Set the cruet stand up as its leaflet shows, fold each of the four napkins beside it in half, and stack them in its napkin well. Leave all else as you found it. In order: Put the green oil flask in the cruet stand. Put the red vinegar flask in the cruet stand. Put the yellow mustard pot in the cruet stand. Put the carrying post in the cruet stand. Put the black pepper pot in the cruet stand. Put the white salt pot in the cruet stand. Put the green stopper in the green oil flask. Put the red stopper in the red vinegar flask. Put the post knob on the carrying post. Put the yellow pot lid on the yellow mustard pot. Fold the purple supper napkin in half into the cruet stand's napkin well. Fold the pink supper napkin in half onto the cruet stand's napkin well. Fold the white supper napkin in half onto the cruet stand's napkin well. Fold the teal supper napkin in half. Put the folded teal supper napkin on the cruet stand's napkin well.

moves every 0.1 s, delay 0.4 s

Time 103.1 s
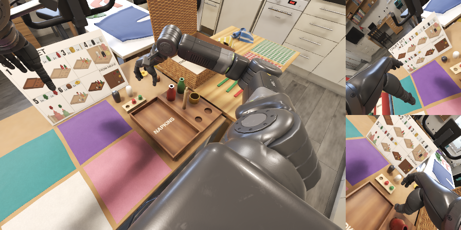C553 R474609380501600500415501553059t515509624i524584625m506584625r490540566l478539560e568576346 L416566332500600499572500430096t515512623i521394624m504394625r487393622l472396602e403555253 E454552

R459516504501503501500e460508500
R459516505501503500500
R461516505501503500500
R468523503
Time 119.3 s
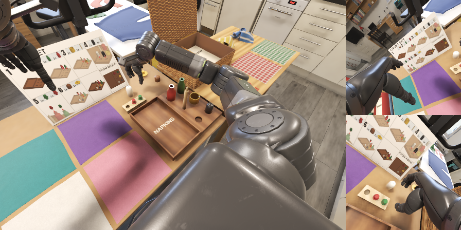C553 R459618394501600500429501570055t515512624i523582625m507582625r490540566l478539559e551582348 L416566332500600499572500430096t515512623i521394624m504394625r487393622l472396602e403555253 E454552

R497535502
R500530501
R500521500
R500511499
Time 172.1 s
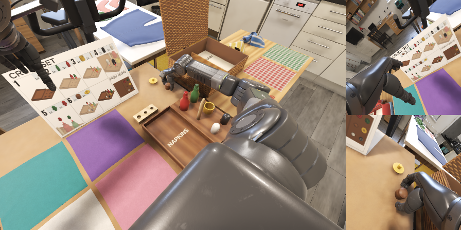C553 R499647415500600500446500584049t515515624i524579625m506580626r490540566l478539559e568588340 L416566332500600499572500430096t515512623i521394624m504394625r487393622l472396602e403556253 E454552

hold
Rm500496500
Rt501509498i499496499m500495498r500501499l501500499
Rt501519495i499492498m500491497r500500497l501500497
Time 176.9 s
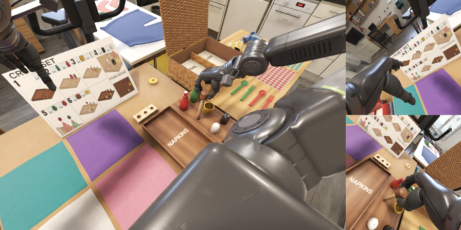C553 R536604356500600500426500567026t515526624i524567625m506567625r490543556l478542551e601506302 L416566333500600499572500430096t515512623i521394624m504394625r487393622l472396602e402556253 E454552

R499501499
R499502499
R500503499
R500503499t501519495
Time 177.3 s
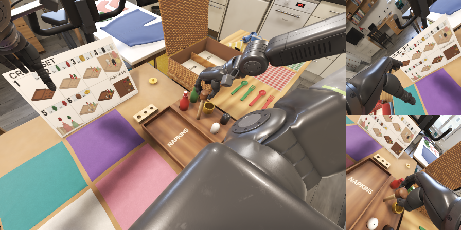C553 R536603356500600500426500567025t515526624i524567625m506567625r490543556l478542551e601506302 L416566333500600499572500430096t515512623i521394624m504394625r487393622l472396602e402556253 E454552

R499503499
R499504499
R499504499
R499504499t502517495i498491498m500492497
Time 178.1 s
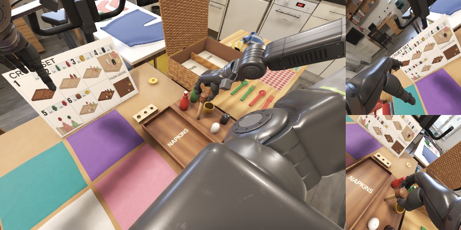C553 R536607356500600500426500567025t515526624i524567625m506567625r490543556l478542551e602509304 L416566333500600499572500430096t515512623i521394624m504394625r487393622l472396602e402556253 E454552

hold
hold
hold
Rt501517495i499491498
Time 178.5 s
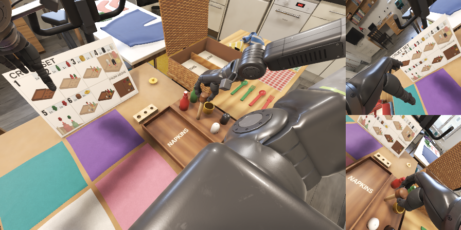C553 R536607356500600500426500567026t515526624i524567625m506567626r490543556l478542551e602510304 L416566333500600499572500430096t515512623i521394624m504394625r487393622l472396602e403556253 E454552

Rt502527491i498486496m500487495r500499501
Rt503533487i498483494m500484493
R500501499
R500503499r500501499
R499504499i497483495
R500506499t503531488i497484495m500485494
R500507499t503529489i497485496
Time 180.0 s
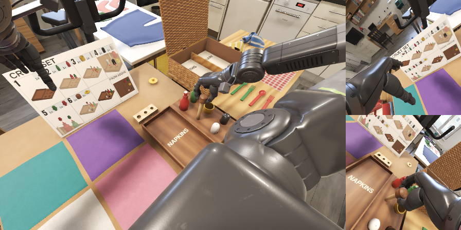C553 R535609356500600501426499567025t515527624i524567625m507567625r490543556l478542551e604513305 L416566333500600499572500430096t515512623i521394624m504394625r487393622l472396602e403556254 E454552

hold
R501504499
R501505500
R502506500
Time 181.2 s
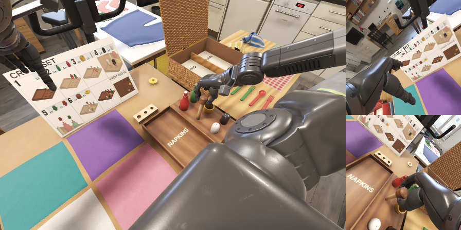C553 R536612356500600501425499567025t515527624i524567626m506567625r490543556l478542551e605516306 L416566333500600500572500430096t515512623i521394624m504394625r487393622l472396602e403556254 E454552

Rt503533487m500484494
hold
R501506500t503532488
R501507500t503531489i498483495m500485495
R502508500
R502509500t503529489i498485495m500486495
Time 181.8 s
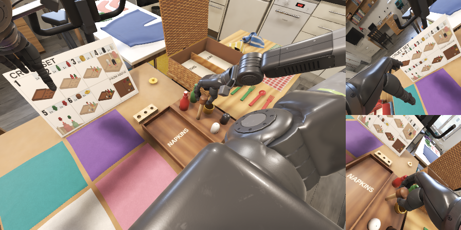C553 R536612356500600501425499567024t515527624i524567625m506566625r490543556l478542551e605516306 L416566333500600500572500430096t515512623i521394624m504394625r487393622l472396602e403556254 E454552

R502509500t503528490i498486496
Rt503526491i498487496m500487495
R501507499
R501507499
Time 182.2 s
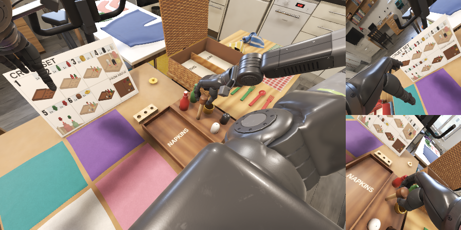C553 R536612357500600501425499567024t515527624i524567625m506566625r490543556l478542551e605516306 L416566333500600500572500430096t515512623i521394624m504394625r487393622l472396602e403556254 E454552

Rt503527491
Rt503528490i497486496
hold
hold
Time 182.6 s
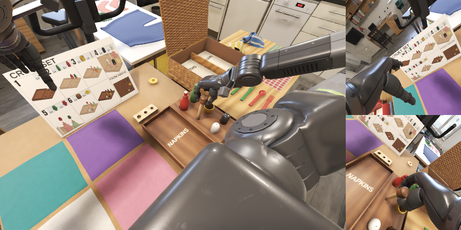C553 R536613357500600501425499567024t515527624i525567625m506566624r490543556l478542551e606517306 L416566333500600500572500430096t515512623i521394624m504394625r487393622l472396602e403556254 E454552

R500504499
R499503499
R499502499
R498501498t502522493i498489497m500490497
Rt501508498i499496499m500496499
R499501499t500499500i500501500m500501500
Rt500499500
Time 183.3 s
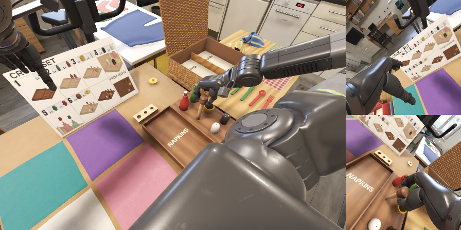C553 R536613357500600501425499567024t515527624i525567625m506566624r490543556l478542551e606518307 L416566333500600500572500430096t515512623i521394624m504394625r487393622l472396602e403556254 E454552

Rt500499500i500502500m500502500
Rt500499500i500502500m500502500
Rt500494500i500506500m500506500r500499501l500499501
Rt500488500i499511500m500512500r500499502
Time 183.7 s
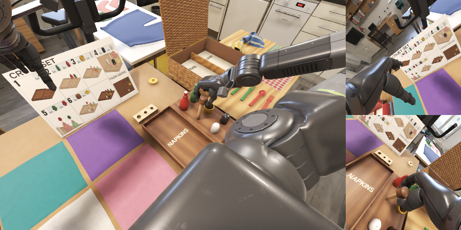C553 R536613356500600501426500567026t515525624i525567625m506566625r490543556l478542551e606518306 L416566333500600499572500430096t515512623i521394624m504394625r487393622l472396602e403556253 E454552

Ri499511500m501512500r500498506l501498505
Ri499507500r500499504l500499503
Rr500498507l501499506
Rl500499504
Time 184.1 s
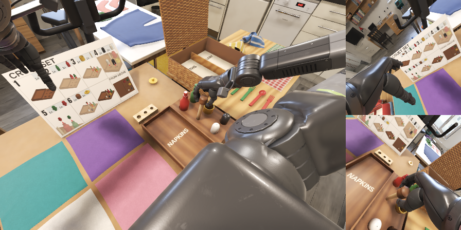C553 R536614356500600500426500567032t515523624i525571625m506570625r490543556l478542551e606518306 L416566333500600499572500430096t515512623i521394624m504394625r487393622l472396602e402556253 E454552

R499498499r500499504l501499504
R499493499l500500502
R499487499l500500501
R500480499r500500501
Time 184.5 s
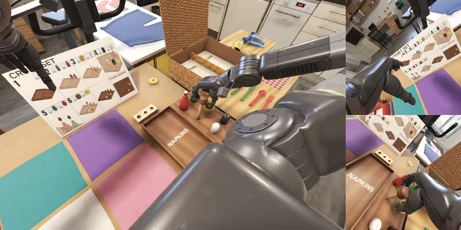C553 R536614356500600500426500567054t515512624i524581625m506581625r490541561l478540555e606518306 L416566333500600499572500430096t515512623i521394624m504394625r487393622l472396602e402556253 E454552

R499474500e484467492
R497473501e489475490
R495477501e500492489
R497486501
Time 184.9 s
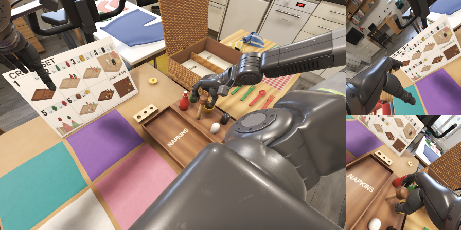C553 R536611356500600500426500567054t515512624i524581625m507582625r490540565l479539559e605515305 L416566333500600499572500430096t515512623i521394624m504394625r487393622l472396602e402556253 E454552

R499494500
hold
hold
R492500506500501500500t500503500i500497500m500498500
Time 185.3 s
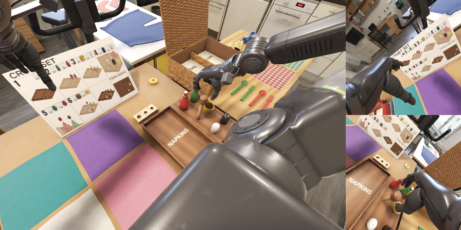C553 R535601357501600501426500567054t515512624i524581625m507582625r490540566l479539559e601506301 L416566333500600499572500430096t515512623i521394624m504394625r487393622l472396602e403556253 E454552

R486500514500503500500t500505500i500495500m500496500
R480500522500505500500t500505500i500495500m500495500
R476500528500506500500t500504500i500495500m500495500
R472501533500507501500t500504500i500495500m500496500
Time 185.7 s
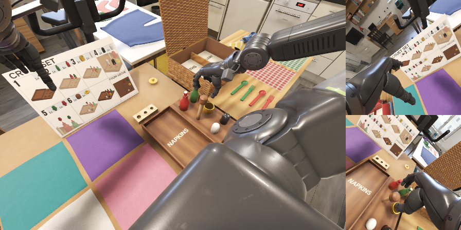C553 R535600357500600500426500567054t515512624i524581625m507582625r490540566l479539559e601506300 L416566333500600499572500430096t515512623i521394624m504394625r487393622l472396602e402556253 E454552

R469501536500508500500t500504500m500496500
R468501537500508500500t500504500
R468502536501507500500t500508499i500496500m500496500r500500499l500500499
R468505536501506500500t500501500i500500501m500499500r499500500l501500500
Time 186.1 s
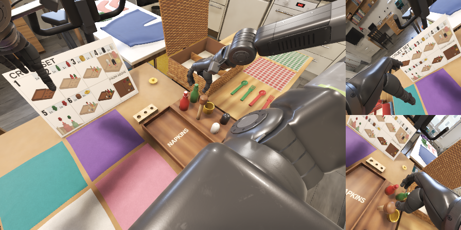C553 R526600367500600500431500572043t515517624i524575625m507576625r490540566l479539559e599513315 L416566333500600499572500430096t515512623i521394624m504394625r487393622l472396602e403556253 E454552

R469507536501506500500t500507499i500496500m500497500r500500499
R470508536501506500500t500497501i500502500m500501501r500500501l500500501
R471509535501506500500e464591523
R470509535501506500500e454570520
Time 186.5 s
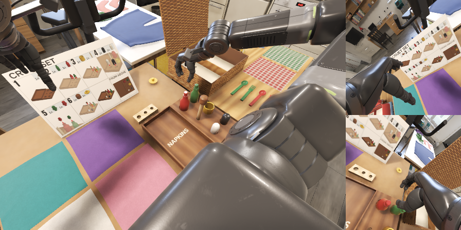C553 R515601381500600499438501578035t515522624i524572625m506573625r490540566l478539559e596527327 L416566333500600499572500430096t515512623i521394624m504394625r487393622l472396602e403556253 E454552

R468508535501506500500e450546518
R467509535501506500500
R467509535502506499500
R470513534502505499500
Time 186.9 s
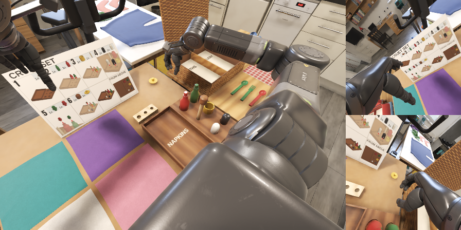C553 R502605396500600499445501584033t515523624i524571625m506572626r490540566l479539560e585563339 L416566332500600499572500430096t515512623i521394624m504394625r487393622l472396602e402556253 E454552

R472517532502504500500
R475521528502503500500
R479522524
R483519519502501500500
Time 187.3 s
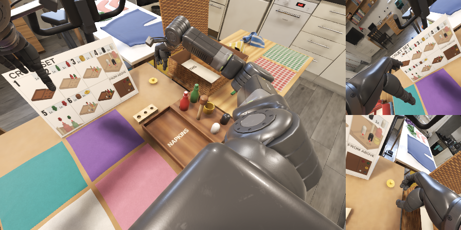C553 R489610411500600499453501589036t515521625i524572625m506572626r490540567l478539560e564579346 L416566332500600499572500430096t515512623i521394624m504394625r487393622l472396602e403556253 E454552

R488514514502501500500
R493506508
hold
hold
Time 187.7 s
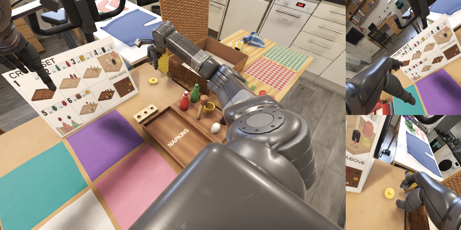C553 R479619423500600498458501591036t515521625i524572625m506572626r490540567l478539560e546583349 L416566332500600499572500430096t515512623i521394624m504394625r487393622l472396602e403556253 E454552

hold
hold
hold
hold
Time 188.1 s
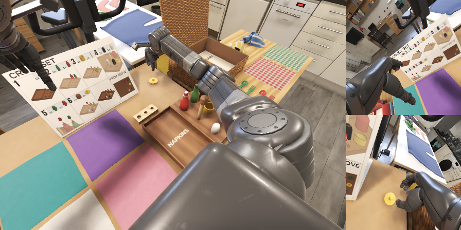C553 R476623428500600499459501591036t515521625i524572625m506572626r490540567l478539560e540583349 L417566332500600499572499430096t515512623i521394624m504394625r487393622l472396602e403556253 E454552

R501497499
hold
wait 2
Re501496502
Re505490504
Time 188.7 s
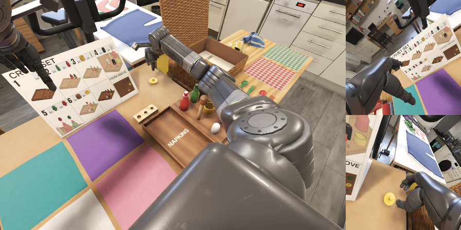C553 R476623428500600500459500591036t515521625i524572625m506572626r490540567l478539560e541583349 L416566332500600499572499430096t515512623i521394624m504394625r487393622l472396602e403556253 E454552

Re507485506
Re507484506
Re505483506
Re504484505
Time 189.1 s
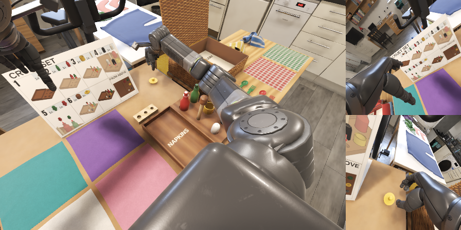C553 R476623428500600500458500591036t515521625i524572625m506572626r490540567l478539560e541583349 L416566332500600499572499430096t515512623i521394624m504394625r487393622l472396602e403556253 E454552

Re503484505
Re503484504
Re502484504
Re501485504
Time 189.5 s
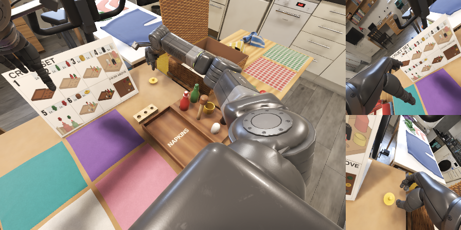C553 R476623428500600500458500591036t515521625i524572625m506572626r490540567l478539560e544576352 L416566332500600499572499430096t515512623i521394624m504394625r487393622l472396602e403555253 E454552

hold
Re499494501
hold
hold
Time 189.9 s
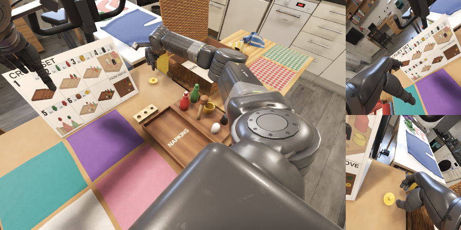C553 R476623428500600500459500591036t515521625i524572625m506572626r490540567l478539560e546570353 L416566332500600499572499430096t515512623i521394624m504394625r487393622l472396602e403556253 E454552

hold
hold
R500503498t500503499i500499500m500498499r500500499
R500509498t500509498i500496499m500495498l501500499
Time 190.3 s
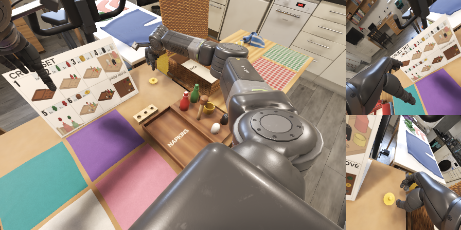C553 R476623428500600500459500591036t515521625i524572625m506572626r490540567l478539560e546566354 L416566332500600499572500430096t515512623i521394624m504394625r487393622l472396602e403556253 E454552

R500517499t500503500i500498500m500497500l501500500
R500523499t500505500i500498500m500498500l500500499
R501526499t501511498i499494499m500495499r500500498l500500498
R501525498t500498500i500499500m500501500r500500501l500500501
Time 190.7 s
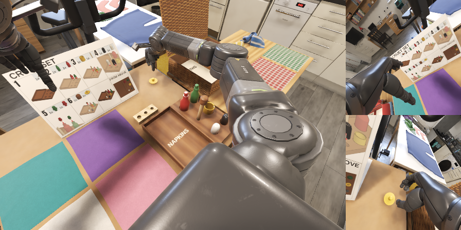C553 R476624428500600500459500591034t515523624i524572625m506571625r490540566l478539560e546567354 L416567332500600499572499430096t515512623i521394624m504394625r487393622l472396602e403556253 E454552

R501519498501501500500r500500501l500500501
R500513498m500503501
R500506499
R500501499500500500500
